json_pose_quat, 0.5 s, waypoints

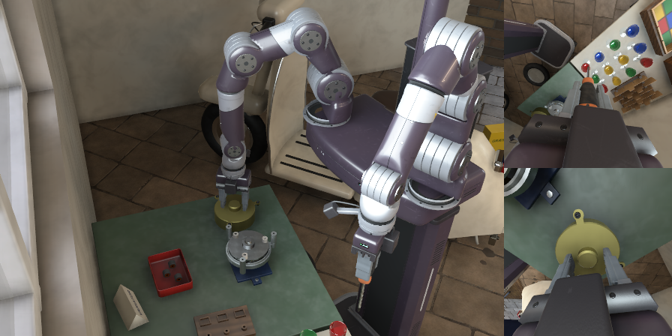R 295 -300 55, 0 0 -100, 70 -72 0, 56. L 337 268 336, 0 0 -100, 91 42 0, 30. Base. Camera 979 790 1246, -44 -64 -63, -83 56 0
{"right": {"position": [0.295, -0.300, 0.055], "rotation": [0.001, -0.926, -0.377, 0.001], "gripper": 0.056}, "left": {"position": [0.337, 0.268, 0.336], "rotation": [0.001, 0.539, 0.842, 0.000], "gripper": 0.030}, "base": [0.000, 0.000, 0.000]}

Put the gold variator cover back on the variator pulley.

{"right": {"position": [0.295, -0.299, 0.054], "rotation": [-0.001, -0.926, -0.377, 0.000], "gripper": 0.017}, "left": {"position": [0.336, 0.268, 0.336], "rotation": [0.001, 0.540, 0.842, 0.000], "gripper": 0.020}}
